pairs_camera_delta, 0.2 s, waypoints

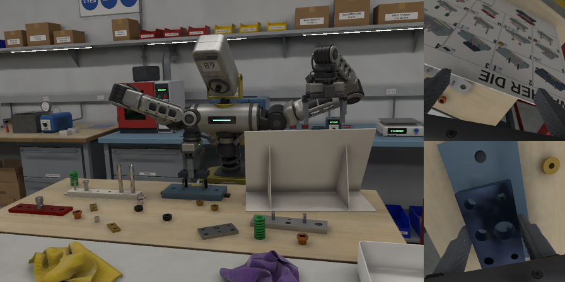R -68 119 1387, 4 98 19, -25 19 -95, 59. L 366 -68 1193, 4 98 19, 100 -6 7, 110. Base. Camera 467, -4 -98 -19

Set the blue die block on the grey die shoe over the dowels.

R: position x=+0 y=-1 z=+0 rotation rx=-0.1 ry=+0.1 rz=+0.0 grip=-10 | L: position x=+0 y=+0 z=+0 | base forward=+0 left=+0 turn_left=+0.0
